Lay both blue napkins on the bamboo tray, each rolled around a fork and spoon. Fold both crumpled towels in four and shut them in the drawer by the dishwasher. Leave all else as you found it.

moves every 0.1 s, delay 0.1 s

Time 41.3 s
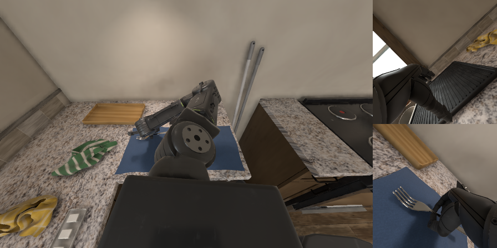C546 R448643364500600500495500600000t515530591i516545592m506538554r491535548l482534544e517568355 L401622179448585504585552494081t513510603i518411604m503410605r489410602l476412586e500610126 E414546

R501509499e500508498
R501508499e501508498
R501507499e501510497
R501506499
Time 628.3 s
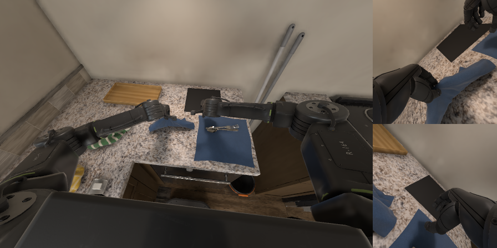C555 R520632364500599512501488599035t512516604i518563605m503563605r490563602l477566592e582566298 L471631353500600505490505401000t513464603i517452605m504452604r489456602l477454592e401588291 E506554

hold
hold
hold
hold
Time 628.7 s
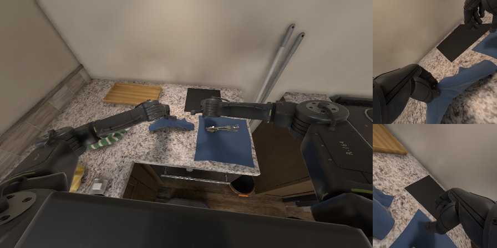C555 R520632364500599512501488599035t512516604i518563605m503563605r490563602l477566592e582566298 L471631353500600505490505401000t513464603i517452605m504452604r489456602l477454592e401588291 E506554

hold
hold
hold
hold
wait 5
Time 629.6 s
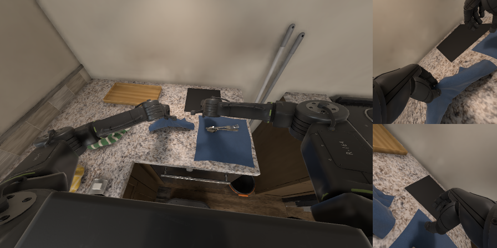C555 R520632364500599512501488599035t512516604i518563605m503563605r490563602l477566592e582566298 L471631353500600505490505401000t513464603i517452605m504452604r489456602l477454592e401588291 E506554

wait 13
Lt500494498i500504499m500501500
Lt501486494i500508497m500503499
Lt502479490i500512495m500505498
Li499512495l500501500
Lm500505498
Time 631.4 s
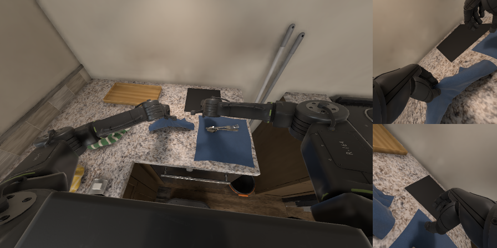C555 R520632364500599512501488599035t512516604i518563605m503563605r490563602l477566592e582566298 L471631353500600505490505401000t514463603i518452605m504453604r489456602l477454592e401588291 E506554

Lt502480490i498513495m500505498r500501500
Ll500501500
Lt503480489i500514494m501506497
Lt503479489r500501500
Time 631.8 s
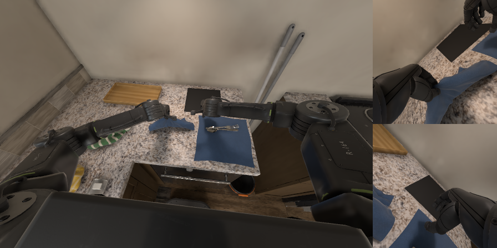C555 R520632364500599512501488599035t512516604i518563605m503563605r490563602l477566592e582566298 L471631353500600505490505401000t512462603i516451605m503454604r489457602l477455592e401588291 E506554

Li500515494
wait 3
L501497499501500500500
L500494499502500499500
L500491499504501499500
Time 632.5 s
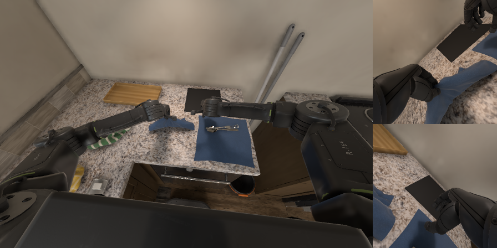C555 R520632364500599512501488599035t512516604i518563605m503563605r490563602l477566592e582566298 L471630353500600505490505401000t513462603i517451605m504454604r489457602l477456592e401588291 E506554

L500488499505501499500
L500487499506501499500
L500486500506501499500
L500486500506501499500
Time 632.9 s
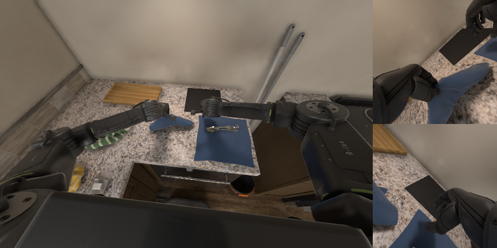C555 R520632364500599512501488599035t512516604i518563605m503563605r490563602l477566592e582566298 L471627354502599511489511401000t513462603i517451605m504454604r489457602l477456592e400587291 E506554

L499486500505501500500
L499487499505501500500
L499488499505501500500
L500491499504501499500
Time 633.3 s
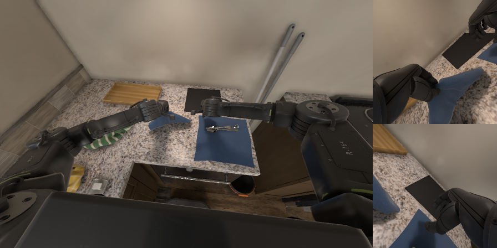C555 R520632364500599512501488599035t512516604i518563605m503563605r490563602l477566592e582566298 L470623354502599517488517402000t513462603i517451605m504454604r489457602l477456592e398586290 E506554

L500493499
hold
L500497499501500500500
hold
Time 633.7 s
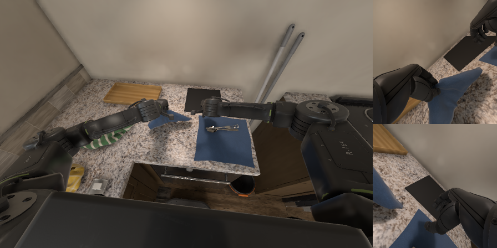C555 R520632364500599512501488599035t512516604i518563605m503563605r490563602l477566592e582566298 L470621354503598519487520403000t513462603i517451605m504454604r489457602l477456592e397586289 E506554

hold
hold
hold
hold
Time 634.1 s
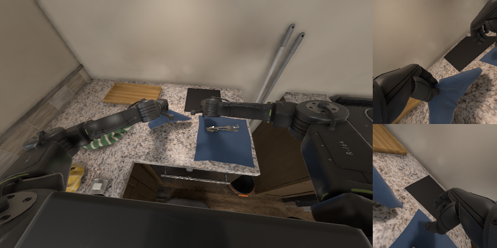C555 R520632364500599512501488599035t512516604i518563605m503563605r490563602l477566592e582566298 L470621354503598520487520403000t513462603i517451605m504454604r489457602l477456592e397586289 E506554

hold
hold
hold
hold
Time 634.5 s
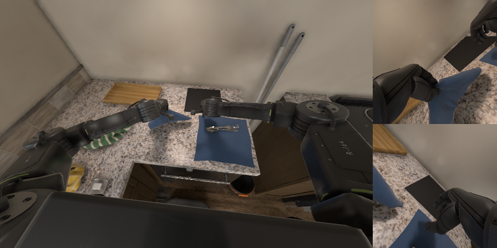C555 R520632364500599512501488599035t512516604i518563605m503563605r490563602l477566592e582566298 L470621354503598520487520403000t513462603i517451605m504454604r489457602l477456592e397586289 E506554

hold
hold
hold
hold
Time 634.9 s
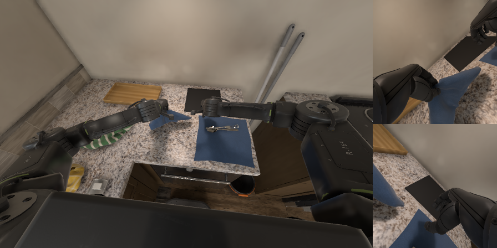C555 R520632364500599512501488599035t512516604i518563605m503563605r490563602l477566592e582566298 L470621354503598520487520403000t513462603i517451605m504454604r489457602l477456592e397586289 E506554

hold
hold
hold
hold
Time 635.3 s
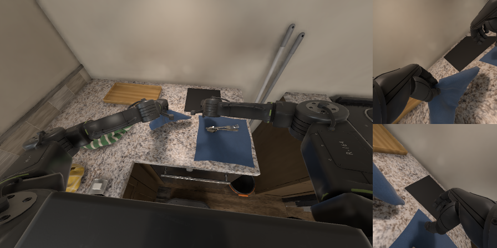C555 R520632364500599512501488599035t512516604i518563605m503563605r490563602l477566592e582566298 L470621354503598520487520403000t513462603i517451605m504454604r489457602l477456592e397586289 E506554

L501499499500502500500
L501500500500504500500
L500500502500507500500
L499500503500510500500
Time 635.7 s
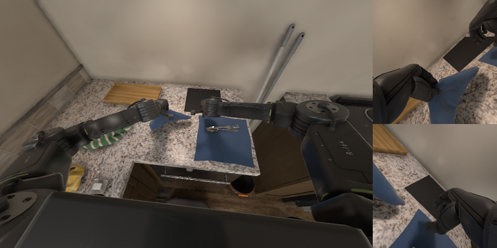C555 R520632364500599512501488599035t512516604i518563605m503563605r490563602l477566592e582566298 L470621355504598520485520403000t513462603i517451605m504454604r489457602l477456592e397586289 E506554

L499500503500511500500
L500500503500512500500e494490500
L500501503500512500500
L500501503500512500500
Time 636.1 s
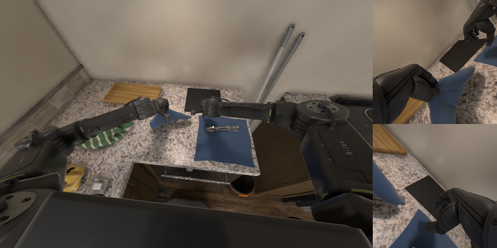C555 R520632364500599512501488599035t512516604i518563605m503563605r490563602l477566592e582566298 L470621356506598519473520406000t513462603i517451605m504454604r489457602l477456592e395584288 E506554

L500501503500512500500
L499500503500512500500
L499500503500512500500
L499500503500512500500
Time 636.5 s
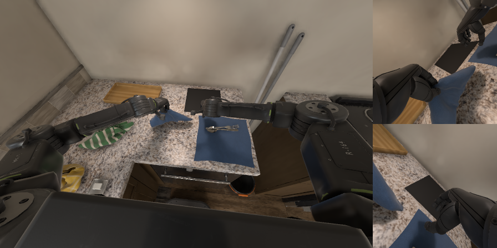C555 R520632364500599512501488599035t512516604i518563605m503563605r490563602l477566592e582566298 L470622358508598518460520411000t513462603i517451605m504454604r489457602l477456592e393581288 E506554

L500500503500512500500
L500500503500511500500
L500500503500510500500
L500500502500509500500
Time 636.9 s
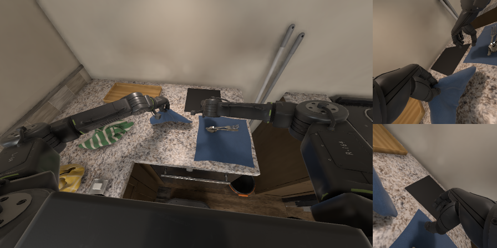C555 R520632364500599512501488599035t512516604i518563605m503563605r490563602l477566592e582566298 L470623359511598516448519417000t513462603i517451605m504454604r489457602l477456592e392579288 E506554

L499499502501508500500
L500499501501506500500
hold
hold
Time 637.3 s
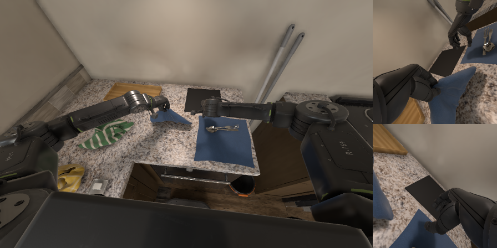C555 R520632364500599512501488599035t512516604i518563605m503563605r490563602l477566592e582566298 L470623360512598516441520422000t514462603i517451605m504454604r489457602l477456592e391577289 E506554

L501499499
hold
hold
hold
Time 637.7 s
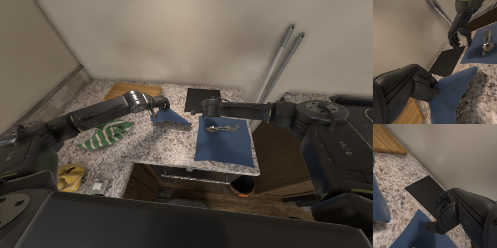C555 R520632364500599512501488599035t512516604i518563605m503563605r490563602l477566592e582566298 L470623360512598516441520422000t514462603i517451605m504454604r489457602l477456592e391577289 E506554

hold
hold
hold
hold
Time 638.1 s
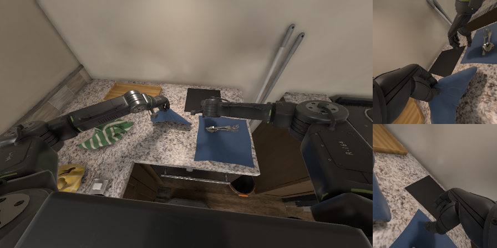C555 R520632364500599512501488599035t512516604i518563605m503563605r490563602l477566592e582566298 L470623360512598516441520422000t514462603i517451605m504454604r489457602l477456592e391577289 E506554

hold
L500501498
L499503499
L499506499
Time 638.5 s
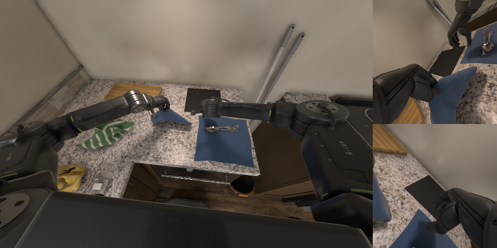C555 R520632364500599512501488599035t512516604i518563605m503563605r490563602l477566592e582566298 L470623360512598516441520422000t514462603i517451605m504454604r489457602l477456592e391577289 E506554

L498509499
L498511499
L497511499
L497511500
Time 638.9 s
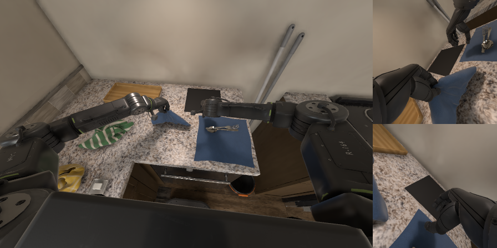C555 R520632364500599512501488599035t512516604i518563605m503563605r490563602l477566592e582566298 L469626360512598516441520422000t514462603i517451605m504454604r489457602l477456592e391578288 E506554

L497510499
L498511499
L498511499
L498510500
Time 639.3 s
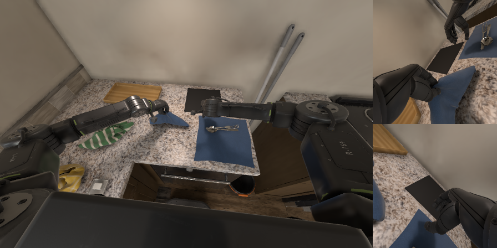C555 R520632364500599512501488599035t512516604i518563605m503563605r490563602l477566592e582566298 L468630360512598516441520422000t514462603i517451605m504454604r489457602l477456592e392579288 E506554

L498509500
L498507499
L499505499
hold
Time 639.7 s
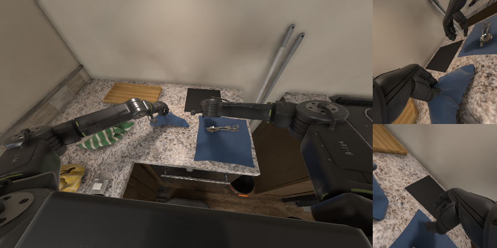C555 R520632364500599512501488599035t512516604i518563605m503563605r490563602l477566592e582566298 L467633361512598516441520422000t514462603i517451605m504454604r489457602l477456592e392580287 E506554

L500501499
hold
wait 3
L500501496
L500503493500499500500
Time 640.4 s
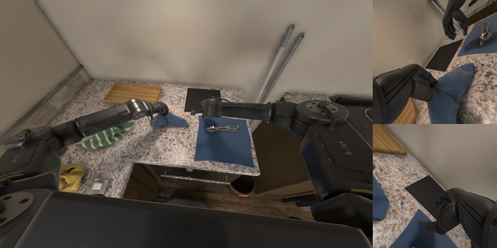C555 R520632364500599512501488599035t512516604i518563605m503563605r490563602l477566592e582566298 L467634361512598516441520422000t514462603i517451605m504454604r489457602l477456592e392581287 E506554

L500506489501497499500
L499508487502495499500
L499510485502494498500
L499511485502494499500
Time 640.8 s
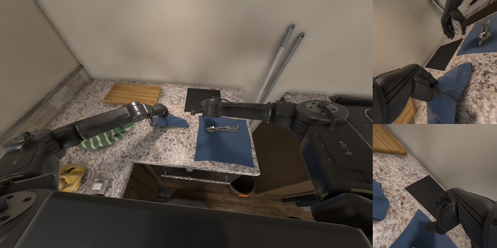C555 R520632364500599512501488599035t512516604i518563605m503563605r490563602l477566592e582566298 L466636358512598517443521421000t514462603i517451605m504454604r489457602l477456592e391582285 E506554

L500511485502494498500
L500512486503494499500
L500512486503494499500e500512489
L500513487503494499500
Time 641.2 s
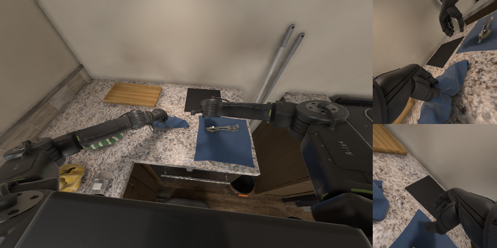C555 R520632364500599512501488599035t512516604i518563605m503563605r490563602l477566592e582566298 L466640354513597520449524417000t513462603i517451605m504454604r489457602l477456592e390587280 E506554

L500513487502493499500
L500513487502493499500
L499513488502493499500
L499512490502494499500
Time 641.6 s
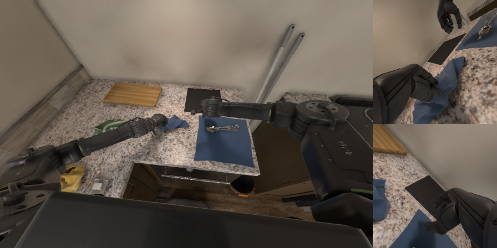C555 R520632364500599512501488599035t512516604i518563605m503563605r490563602l477566592e582566298 L466644350512596524456527414000t513462603i517451605m504454604r489457602l477456592e390591276 E506554

L499509492502495499500
L500507494
L501504496501498500500
hold
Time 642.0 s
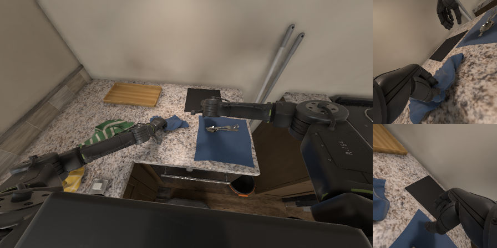C555 R520632364500599512501488599035t512516604i518563605m503563605r490563602l477566592e582566298 L465648348512596527462529412000t513462603i517451605m504454604r489457602l477456592e391595273 E506554

hold
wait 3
Lt502480489
Lt502486493i500512495m500504498r500499500l500499500
Lt500499499i500505499m499500500r500495500l500495500
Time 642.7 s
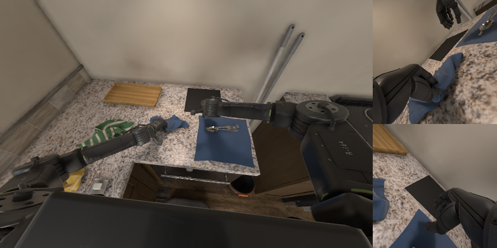C555 R520632364500599512501488599035t512516604i518563605m503563605r490563602l477566592e582566298 L465648347511596527462529412000t513462603i517451605m504454604r489457602l477456592e392596272 E506554

Lt499508502i501500500m499497501r500492500l500494500
Lt499509502i500499500m499496501l500495500
Lt499509502i500498500l500496500
Lt500504500
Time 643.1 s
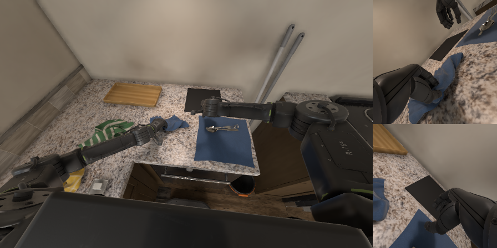C555 R520632364500599512501488599035t512516604i518563605m503563605r490563602l477566592e582566298 L465648347511596527462529412006t513469604i518451605m503451605r489450602l477450592e391596272 E506554

Lt500501500
Lt500501500i500498500m500498500r500498500l500497500
Lt500503500i500497500m500497500r500497500l500497500
L500499498
hold
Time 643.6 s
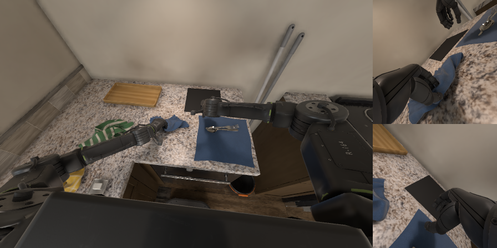C555 R520632364500599512501488599035t512516604i518563605m503563605r490563602l477566592e582566298 L465648347511596527462529412013t512473605i518448605m503448605r489447602l477446592e391596272 E506554

Lt500502500i500498500m501498500r500498500l500498500
Lt500503500i500497500m501497500r500497500l500497500
Li500497500l500497500
hold
L500498498t500502500i500498500m500498500r500498500l500498500
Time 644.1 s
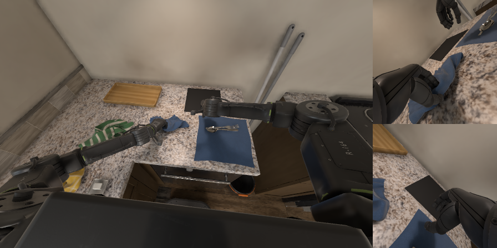C555 R520632364500599512501488599035t512516604i518563605m503563605r490563602l477566592e582566298 L465648347511596527462529412020t512477604i518445605m504444606r489444602l477442592e391596272 E506554

L500492495t500504500i500496500m500497500r500496500l500496500
L498485493t500502500i500498500r500498500l500498500
L495478491t500504500i500496500m500496500r500496500l500496500
L490473491499500500500t500502500i500498500m500498500r500498500l500498500
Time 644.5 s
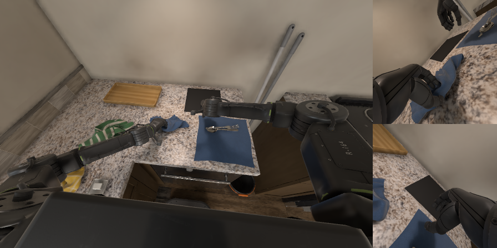C555 R520632364500599512501488599035t512516604i518563605m503563605r490563602l477566592e582566298 L465646346511596527462530412026t512480604i518442605m504441606r489441602l477439592e390595272 E506554

L478474494497499501500t500504500i500496500m500496500r500496500l500496500
L466477498494498502500t500502500i500498500m500498500r500498500l500498500
L454482501492497503500t500503500i500498500m500498500r500498500l500498500
L449487503491496504500
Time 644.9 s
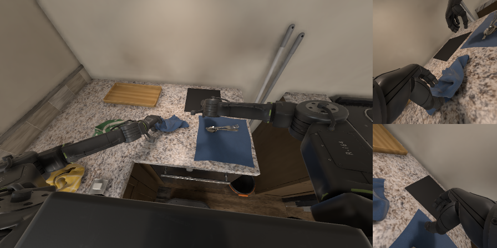C555 R520632364500599512501488599035t512516604i518563605m503563605r490563602l477566592e582566298 L457638344510597524463526411033t512483604i518438605m504438606r489437602l477436592e384587270 E506554

L453490503492497503500i500499500l500499500
L462493503493497503500
L477496502
hold
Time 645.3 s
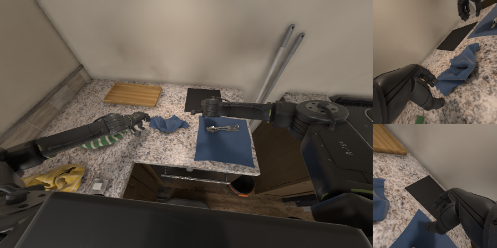C555 R520632364500599512501488599035t512516604i518563605m503563605r490563602l477566592e582566298 L442635345506599515466516407035t512484604i518437605m504437606r489437602l477435592e378576268 E506554

hold
L500499499
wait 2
R494500500500497500500l500499500
R486500501500493500500r500499500
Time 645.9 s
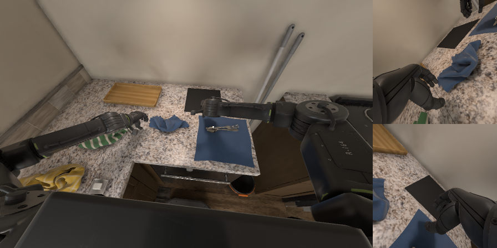C555 R520632364500599512501488599035t512516604i518563605m503563605r490563602l477566592e582566298 L440635346505599514466515407035t512484604i518437605m504437606r489437602l477435592e377574267 E506554

R475501503500489500500t501505500i500498500m500498500l500498500
R467502505499486500500t500502500r500498500l500500499e478499509
R462504505499484500500t501506500i500497500l500498500e472499511
R460506506499483500500t501512497i500493499m500496499r500498500e469499511
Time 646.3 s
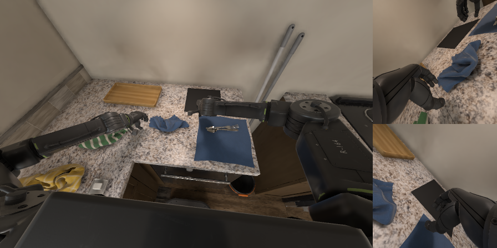C555 R513633365499599511491489599031t513519604i518562605m503562605r490562602l477564592e578567300 L440635346505599514466515407035t512484604i518437605m504437606r489437602l477435592e377574267 E506554

R461507506499483500500t500501500i500499500m500499500l500498500
R461508506498483500500
R463509506498483500500t499493502i500502501m500500501r500499500
R463511505498483499500t500497501r500499500l500499500
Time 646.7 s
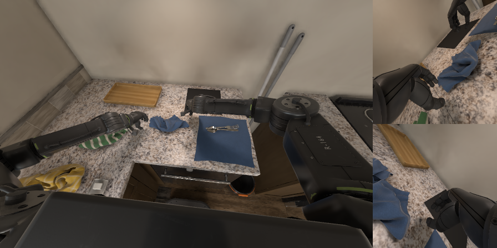C555 R500635367498600509471491595024t513523604i518559605m503560605r490561602l477562592e568567303 L440635346505599514466515407035t512484604i518437605m504437606r489437602l477435592e377574267 E506554

R464513506498483499500t500499500i500499500m500499500
R465516506498483499500m500499500r500499500l500499500
R467517506498484499500
R472516505498486499500e458519496
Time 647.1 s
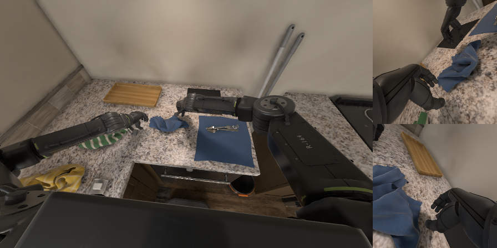C555 R487640370498600505453494588027t513520604i518559605m503559606r490560602l477561592e555569305 L440635346505599514466515407035t512484604i518437605m504437606r489437602l477435592e377574267 E506554

R478513504498489499500e464520493
R485511502499492499500e472519492
R492507500
hold
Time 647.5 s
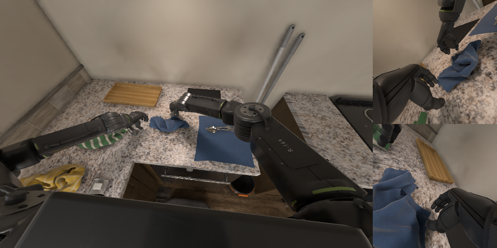C555 R479645371498600502441498580026t513520604i518559605m503559606r490559602l477561592e544574303 L440635346505599514466515407035t512484604i518437605m504437606r489437602l477435592e378574267 E506554

R500500498500500500500
hold
hold
hold
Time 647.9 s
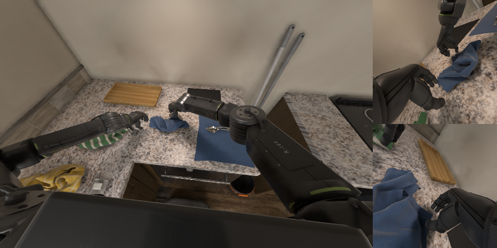C555 R478646372499600502440498580026t513520604i518559605m503559606r490559602l477561592e542576302 L440635346505599514466515407035t512484604i518437605m504437606r489437602l477435592e377574267 E506554

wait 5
R502501497
R502504497
R502506497e496509496
R501506498e495510495
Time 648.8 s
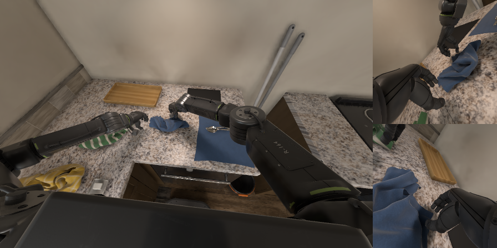C555 R478647371499600502440498580026t513520604i518559605m503559606r490559602l477561592e542576302 L440635346505599514466515407035t512484604i518437605m504437606r489437602l477435592e377574267 E506554

R501506498e495510495
R501506498
R502506498
R502507497
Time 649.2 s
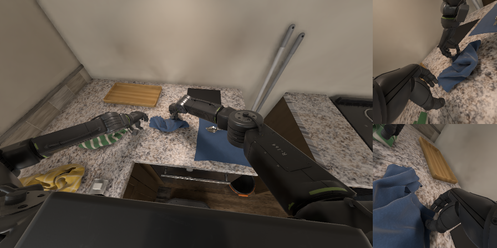C555 R478649372499600502440498580026t513520604i518559605m503559606r490559602l477561592e541579301 L440635346505599514466515407035t512484604i518437605m504437606r489437602l477435592e377574267 E506554

R502506497
R502506498e494509495
R502506498
R501505498
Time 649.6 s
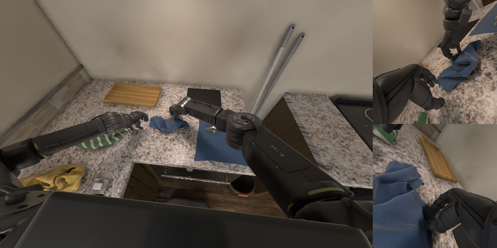C555 R478652371499600502440498580026t513520604i518559605m503559606r490559602l477561592e540581300 L440634346505599514466515407035t512484604i518437605m504437606r489437602l477435592e377574267 E506554

R501503498
hold
hold
hold
